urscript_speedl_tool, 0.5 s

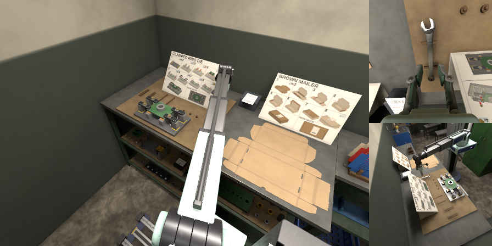R 226 683 904, 0 100 0, -81 0 59, 36. Base. Camera 792, 0 70 72, 100 0 0

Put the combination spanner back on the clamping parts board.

speedl(in_tool([0.001, 0.000, -0.013, 0.00, 0.00, 0.00]), a=5)
rq_move(160)
set_base([0.000, 0.000, 0.000])
